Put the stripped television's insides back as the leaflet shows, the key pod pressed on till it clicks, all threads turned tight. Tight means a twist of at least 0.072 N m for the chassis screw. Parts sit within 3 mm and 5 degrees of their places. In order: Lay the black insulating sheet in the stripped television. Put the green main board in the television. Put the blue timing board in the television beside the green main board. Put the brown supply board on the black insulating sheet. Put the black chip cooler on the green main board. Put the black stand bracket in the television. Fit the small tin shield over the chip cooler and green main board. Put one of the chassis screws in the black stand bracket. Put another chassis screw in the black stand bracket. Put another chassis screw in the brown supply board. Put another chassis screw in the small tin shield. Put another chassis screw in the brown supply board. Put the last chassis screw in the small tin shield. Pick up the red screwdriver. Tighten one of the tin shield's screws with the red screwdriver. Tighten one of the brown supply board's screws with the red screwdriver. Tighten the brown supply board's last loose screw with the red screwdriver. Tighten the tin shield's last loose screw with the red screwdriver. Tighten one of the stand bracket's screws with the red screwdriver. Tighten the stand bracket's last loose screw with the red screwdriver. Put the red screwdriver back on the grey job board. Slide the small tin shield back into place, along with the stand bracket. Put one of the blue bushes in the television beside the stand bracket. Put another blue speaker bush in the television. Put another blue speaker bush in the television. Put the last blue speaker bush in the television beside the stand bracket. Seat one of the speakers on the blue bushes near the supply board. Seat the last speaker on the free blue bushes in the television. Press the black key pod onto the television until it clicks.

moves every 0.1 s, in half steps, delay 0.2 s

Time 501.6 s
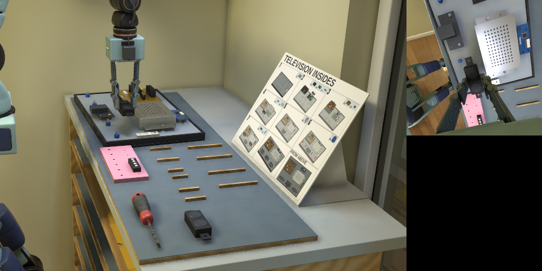C521 R449635668501600500593500535035e396508628

R449500598
R447500598
R449500596
R449500596
R449500596e496518552
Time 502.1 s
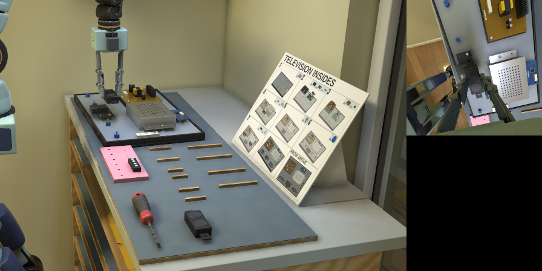C521 R435635694501600500593499536035e396511638

R449502596502498500500
R449510594
R454520585
R466534565
R480542535
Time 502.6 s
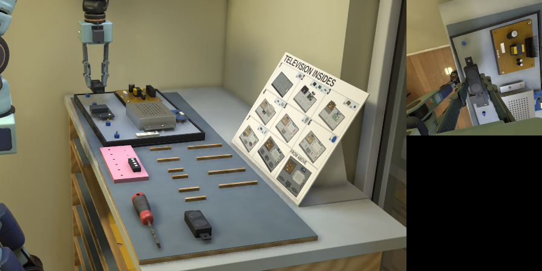C521 R421637721501600500593499537035e396518654

R493530513
R500514502
R500506500
R500504500
hold
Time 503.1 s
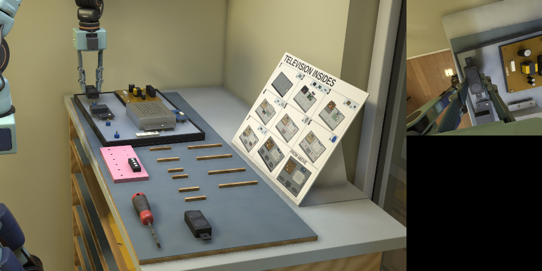C521 R417644728500600501593499537035e397522660

hold
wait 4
R500502500
R500504500
R500506498
R500508498
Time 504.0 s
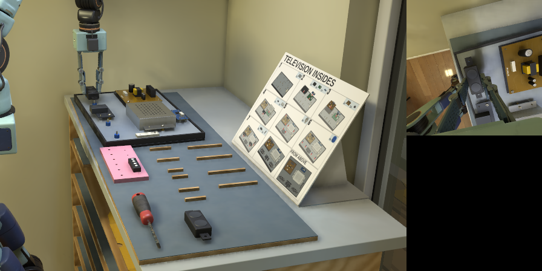C521 R417645728500600501593499537035e397522660

R500510500
R500512502
R500512500
R500510500
hold
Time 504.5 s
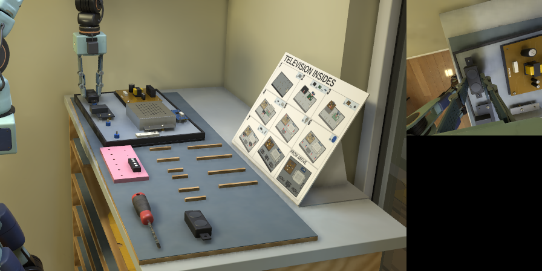C521 R417648728500600501593499537035e398523661

hold
R500502500500500500510
R500502500500500500509
hold
hold
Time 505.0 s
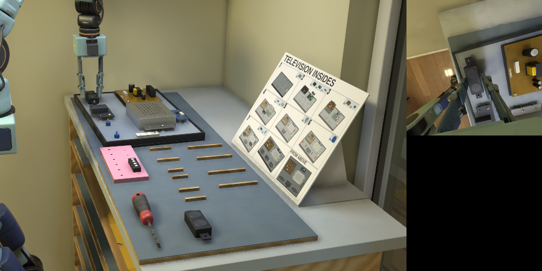C521 R417649728501600501593499537045e398523662

hold
hold
R500492500
R500480498
R503466492
R509458479
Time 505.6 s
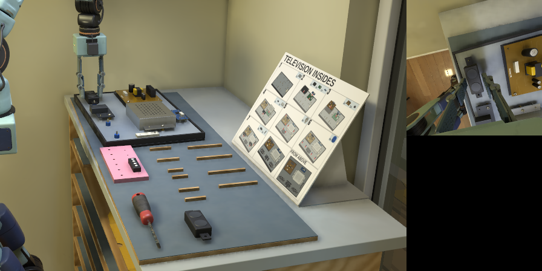C521 R417647728501600501593499537044e398522660

R523464452
R537474423
R544486407
R545496401498502502500
R543500401
